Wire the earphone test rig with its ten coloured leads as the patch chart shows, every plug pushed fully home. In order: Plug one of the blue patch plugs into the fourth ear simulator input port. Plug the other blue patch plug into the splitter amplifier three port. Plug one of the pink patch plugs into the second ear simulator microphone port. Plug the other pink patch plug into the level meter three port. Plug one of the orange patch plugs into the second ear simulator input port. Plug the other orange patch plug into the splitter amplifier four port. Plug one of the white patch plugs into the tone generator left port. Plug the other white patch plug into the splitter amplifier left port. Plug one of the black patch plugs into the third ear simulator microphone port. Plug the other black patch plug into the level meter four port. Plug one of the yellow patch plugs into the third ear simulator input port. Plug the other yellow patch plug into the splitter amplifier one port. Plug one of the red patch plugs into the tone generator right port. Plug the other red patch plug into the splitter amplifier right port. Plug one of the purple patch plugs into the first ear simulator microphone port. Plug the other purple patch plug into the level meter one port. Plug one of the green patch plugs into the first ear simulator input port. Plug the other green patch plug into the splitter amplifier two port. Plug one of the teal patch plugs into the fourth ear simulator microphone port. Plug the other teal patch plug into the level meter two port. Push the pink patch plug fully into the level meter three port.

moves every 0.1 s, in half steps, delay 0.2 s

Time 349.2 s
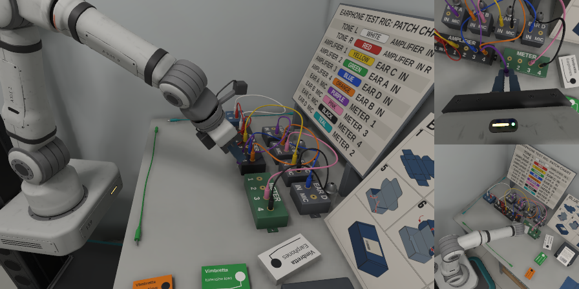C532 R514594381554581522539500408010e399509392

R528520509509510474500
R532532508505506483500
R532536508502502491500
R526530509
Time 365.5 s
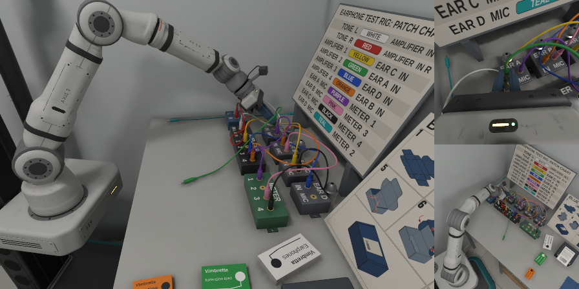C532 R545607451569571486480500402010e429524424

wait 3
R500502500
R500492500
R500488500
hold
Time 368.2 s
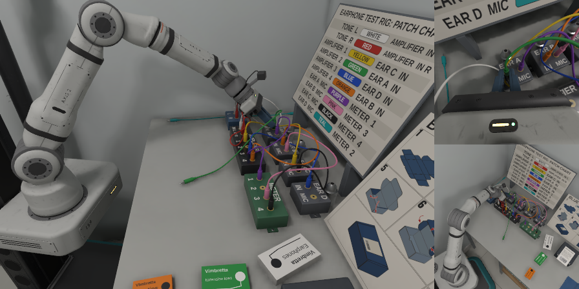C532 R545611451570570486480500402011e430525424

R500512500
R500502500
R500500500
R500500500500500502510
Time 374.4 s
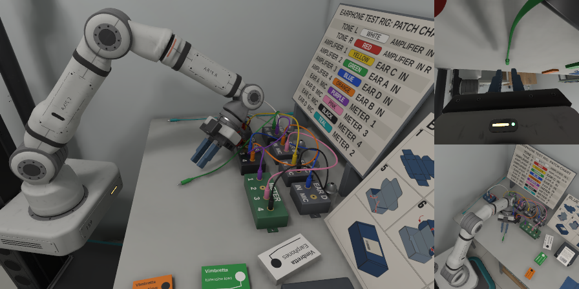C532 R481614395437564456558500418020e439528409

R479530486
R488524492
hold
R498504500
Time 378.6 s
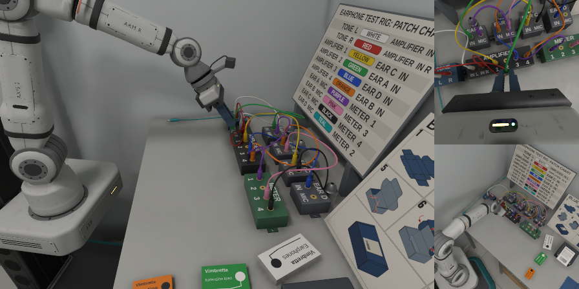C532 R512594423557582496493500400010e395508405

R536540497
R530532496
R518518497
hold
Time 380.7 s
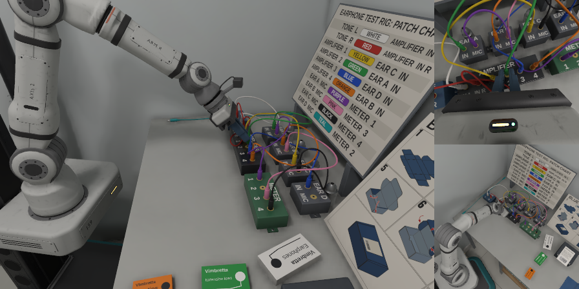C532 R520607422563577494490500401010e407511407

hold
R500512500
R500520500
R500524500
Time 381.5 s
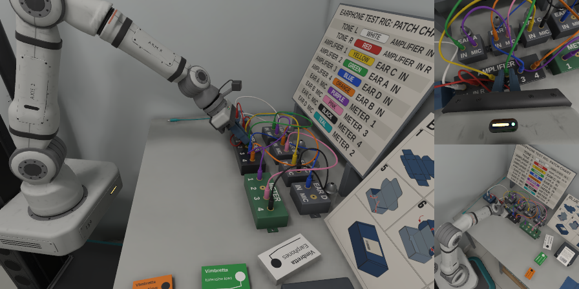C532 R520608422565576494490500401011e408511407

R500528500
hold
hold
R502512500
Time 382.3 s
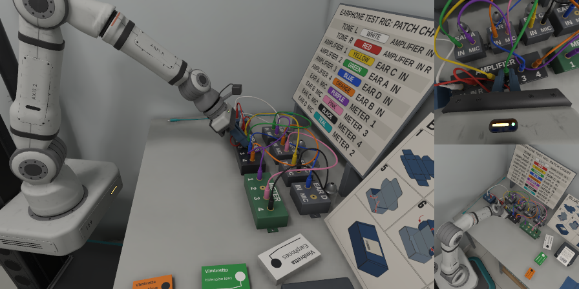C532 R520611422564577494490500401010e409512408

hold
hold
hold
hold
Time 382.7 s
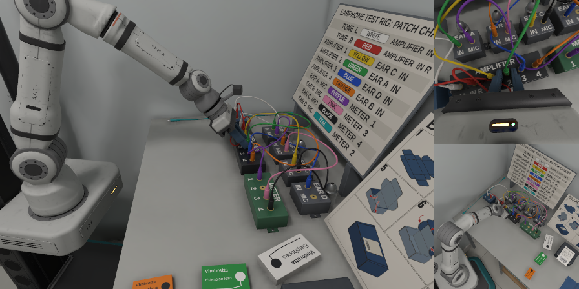C532 R520611422563577494490500401020e409512408

R486482503
R470464504499500506500
R459462510501502516500
R457472520503504528500
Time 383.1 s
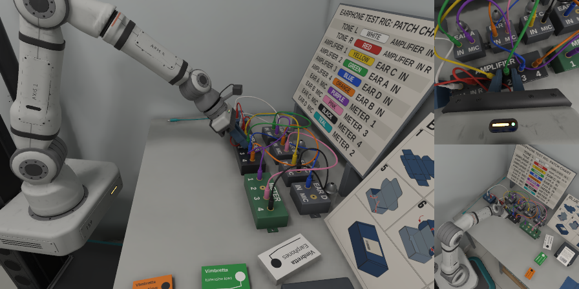C532 R520610423563577494490500401020e407511407

R453482533505504536500
R451484540505504538500
R449488542505506538500
R449490542507506537500
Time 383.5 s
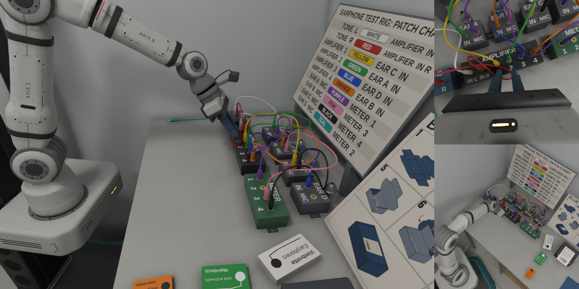C532 R510603426549587494487500401020e402509407

R449490542507504537500
R451488540507504539500
R451490542507506539500
R453494543507506537500
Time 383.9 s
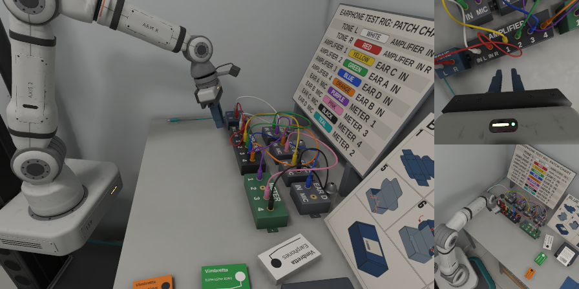C532 R499600435523597496484500401020e403510409

R456496545507504537500
R458498545507504537500
R462502546507506537500
R465504549509506537500
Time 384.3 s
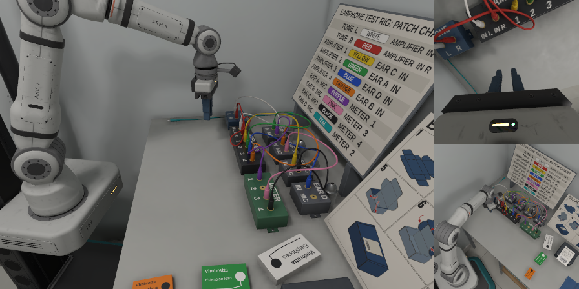C532 R489598445496600501480500402020e408512412

R469508551509506537500
R471510552509504537500
R474514554509504537500
R478518555511506537500
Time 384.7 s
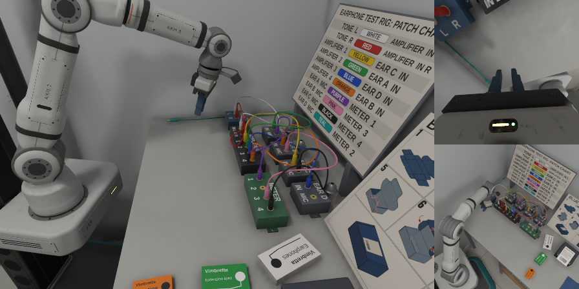C532 R480599456466594508476500403020e419517418

R480520557511506537500
R482522556511504535500
R482522554510504533500
R485520550510506531500
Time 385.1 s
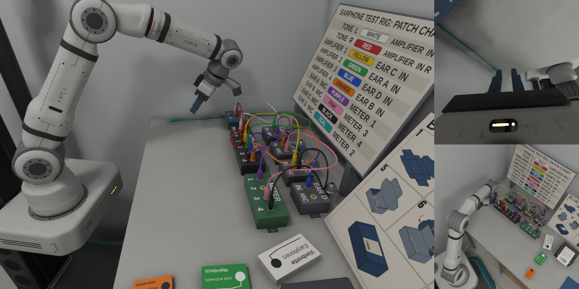C532 R476603467445582515473500404020e427523422

R489514541509504525500
R493510528505502515500
R494504513503502507500
hold
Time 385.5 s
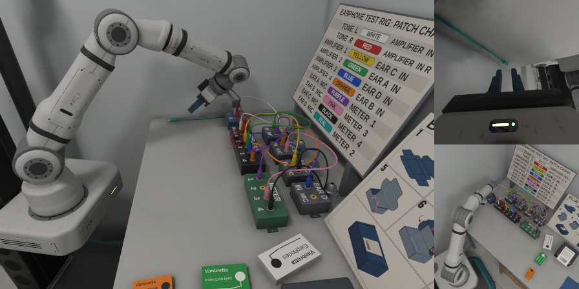C532 R473607478428566522470500405020e437532428

hold
hold
hold
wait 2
R479510508500496500508
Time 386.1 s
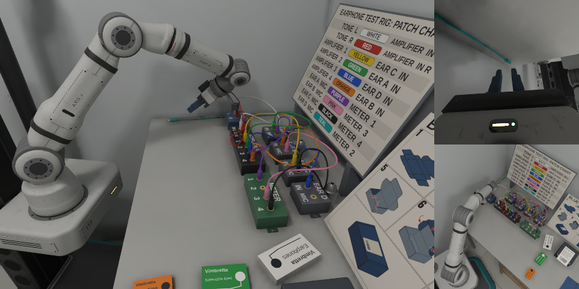C532 R472608479427564523469500405020e437532428

R458520514500492500500
R441532521500492500500
R437540520500494500500
R444540517
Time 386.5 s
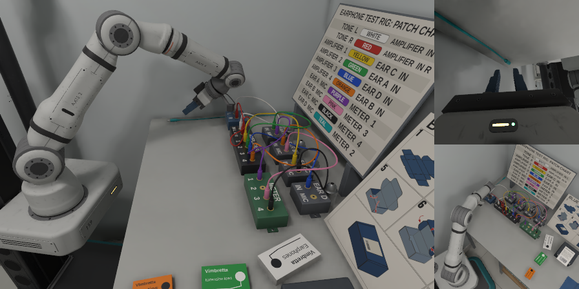C532 R464612482426564520473500404028e435531430

R458536512
R473530507
R487524505
R494514501
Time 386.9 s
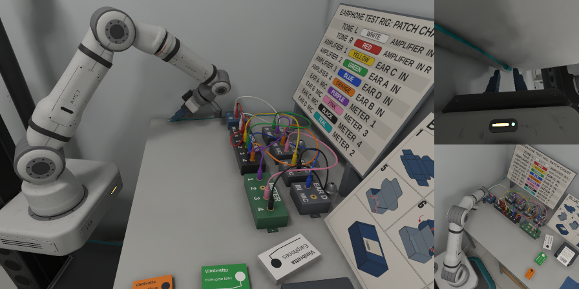C532 R455619485426564519475500403028e432530432

hold
R498506500500500500472
hold
hold
hold
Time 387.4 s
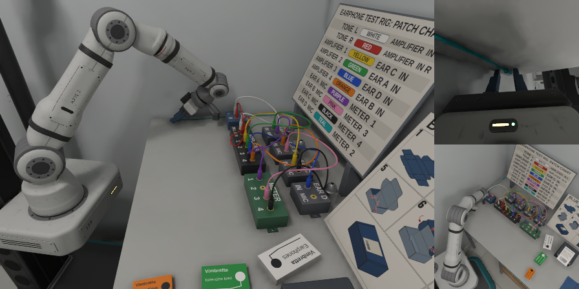C532 R454621485426564519474500403028e432530433

hold
hold
hold
hold
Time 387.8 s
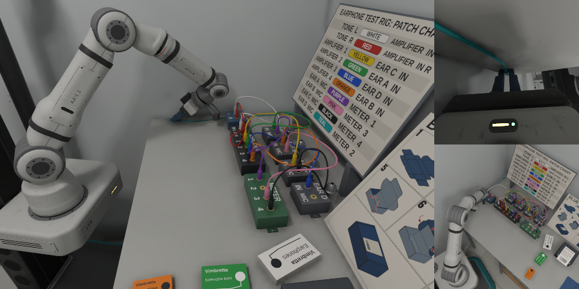C532 R454621484426564519475499403010e432530433

hold
hold
hold
R496482499499500496500
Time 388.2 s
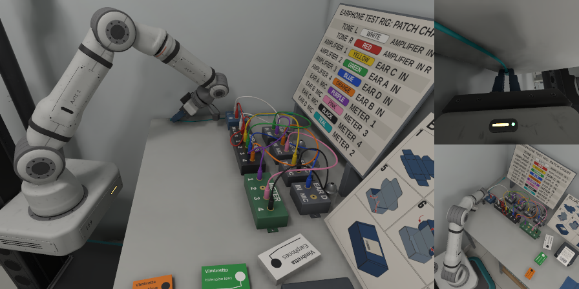C532 R454621484426564519475500403010e432530433

R490458492499498494500
R483430477498496488500
R477418466497494482500
R468416451494494479500
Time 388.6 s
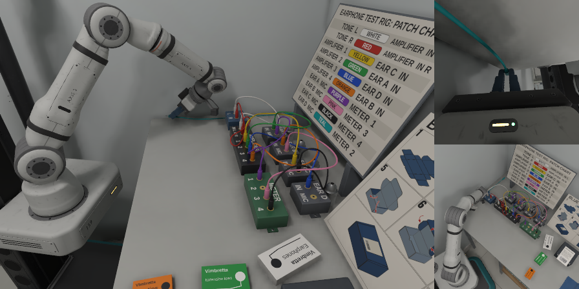C532 R452613482429568518476500403010e426524430

R460420440494492479500
R457424435494492479500
R457426433494492479500
R460426430496494478500
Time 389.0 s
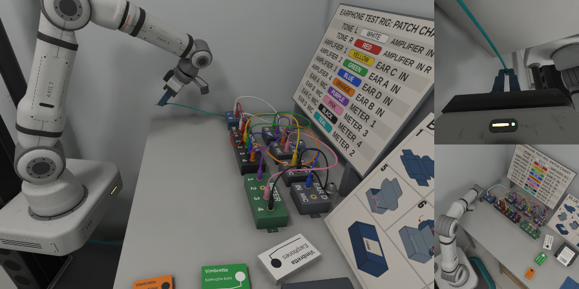C532 R444595470440579512481500402010e406512418

R466424427496494478500
R475422423496492478500
R485424421494492479500
R495426421494492479500
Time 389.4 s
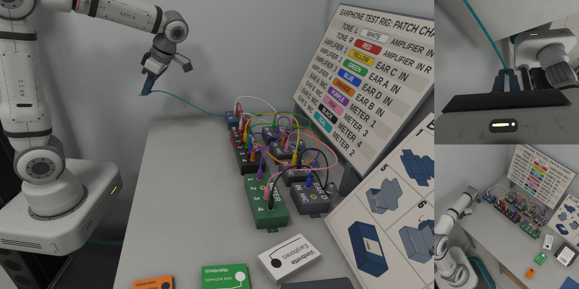C532 R438581457452587508485501401010e390507408

R503426420496492478500
R511426419496492478500
R517428417496494476500
R525434416498494476500
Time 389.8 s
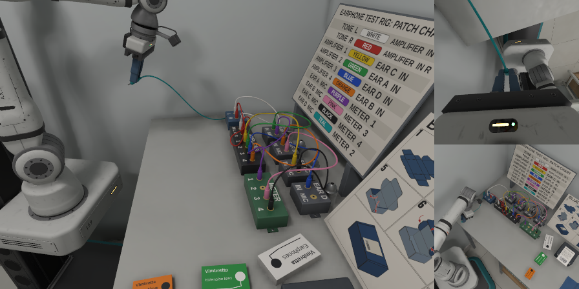C532 R438563438469595503491500400010e371506398

R532444412498492476500
R547462414497492474500
R561478415497492472500
R572500419497492474500
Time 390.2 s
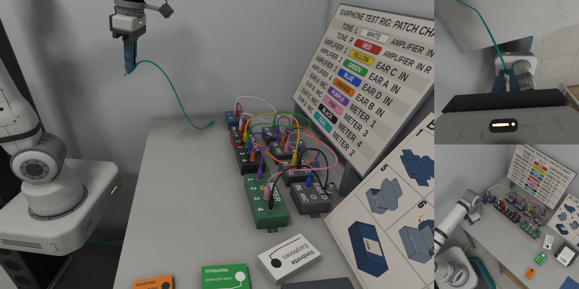C532 R443552422484599502496501400010e364507396

R580518426498492476500
R585528433498492476500
R587532435499492476500
R587536435499494476500
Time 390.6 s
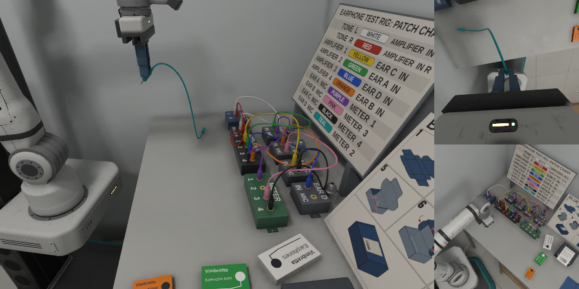C532 R461554403505600500502500400010e365506400

R587536435499494476500
R586536437499494476500
R586536437501492475500
R585536435501492475500
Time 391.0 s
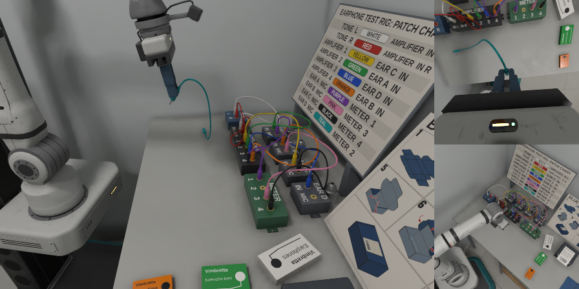C532 R477560392520598501507500400010e371506400

R587536435502494477500
R587536435502494477500
R587536435501494475500
R585536435503494475500
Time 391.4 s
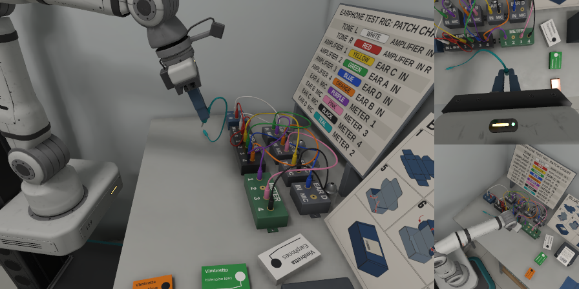C532 R497569376537593505513500401010e385506397

R588536439503494475500
R594534446503492475500
R598530459503492475500
R605524482504494479500
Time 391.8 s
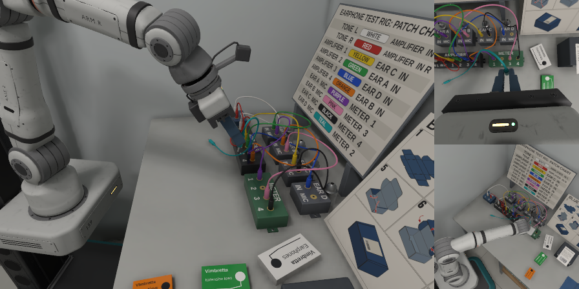C532 R516576364552585509518500402010e399509391

R609518504503496483500
R611516518502498489500
R608518520
R591538518
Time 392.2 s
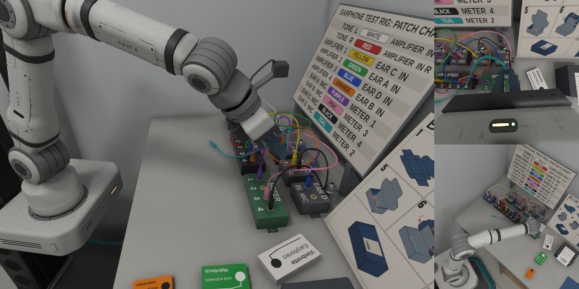C532 R535579363561578513521500402010e411513387

R570560513
R542578508
R519584505
R506570501
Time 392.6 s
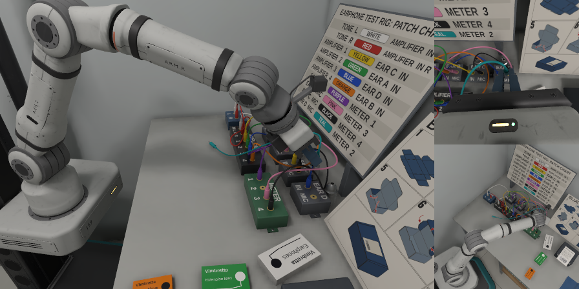C532 R553591367562578513521500402010e429523384

R502550500
R500528500
R500508500
hold
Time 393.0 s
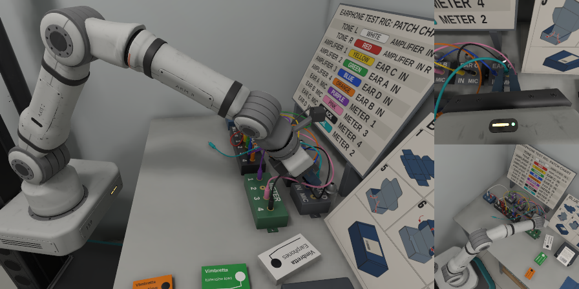C532 R554603367562577513521500402010e433525383

R500500500
hold
hold
hold
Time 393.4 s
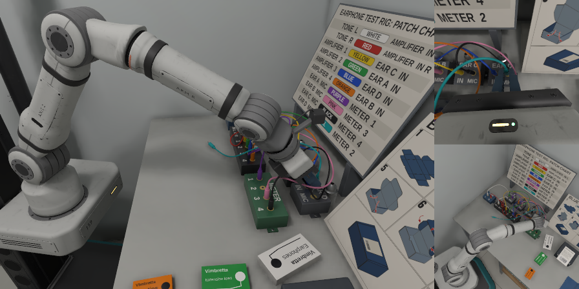C532 R554603367562577513521500402010e433525383

hold
R502508500
R504516499
R504516499
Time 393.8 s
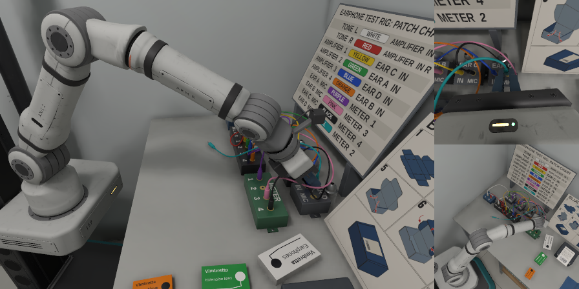C532 R554603367562577513521500402010e433526383

R500512500
R498512500
R500514500
R500512500
